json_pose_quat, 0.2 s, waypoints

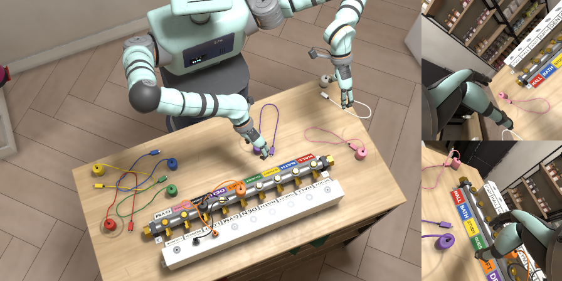R 467 20 144, 3 -5 -100, 92 39 0, 58, tips 13 4 105, 20 75 105, 5 75 105. L 442 309 279, 0 0 -100, -100 0 0, 81, tips 13 10 103, 18 -89 104, 3 -90 105. Base. Camera 970 -275 1572, -38 11 -92, 37 93 -4
{"right": {"position": [0.467, 0.020, 0.144], "rotation": [0.024, 0.553, 0.833, -0.014], "gripper": 0.058, "thumb": [0.013, 0.004, 0.105], "index": [0.020, 0.075, 0.105], "middle": [0.005, 0.075, 0.105]}, "left": {"position": [0.442, 0.309, 0.279], "rotation": [0.002, 0.707, -0.707, 0.000], "gripper": 0.081, "thumb": [0.013, 0.010, 0.103], "index": [0.018, -0.089, 0.104], "middle": [0.003, -0.090, 0.105]}, "base": [0.000, 0.000, 0.000]}

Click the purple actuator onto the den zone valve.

{"right": {"position": [0.432, 0.053, 0.109], "rotation": [-0.002, 0.544, 0.839, 0.001], "gripper": 0.061, "thumb": [0.013, 0.002, 0.105], "index": [0.020, 0.077, 0.105], "middle": [0.005, 0.076, 0.105]}, "left": {"position": [0.442, 0.309, 0.278], "rotation": [0.001, 0.707, -0.707, 0.001]}, "base": [0.001, 0.001, 0.000]}
